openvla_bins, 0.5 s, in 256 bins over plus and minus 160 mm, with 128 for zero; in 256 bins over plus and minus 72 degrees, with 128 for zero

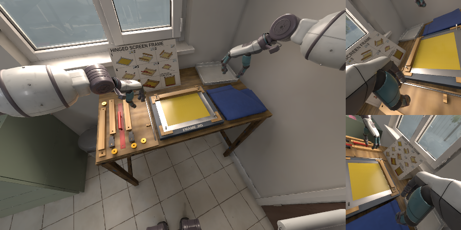R 314 -228 685, 0 60 80, -82 -46 34, 50, tips 22 23 153, 30 93 155, 6 93 154. L -193 -73 706, 0 58 82, -52 70 -49, 39, tips 21 -29 153, 30 -88 155, 5 -88 154. Base. Head -8 54. Camera 640, 0 -59 -80

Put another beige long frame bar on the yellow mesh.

128 128 128 128 128 128 107 128 128 128 128 128 128 128 128 128 45 169 99 128 149 157 83 128 128 128 128 128 128 128 128 128 128 128 128 128 128
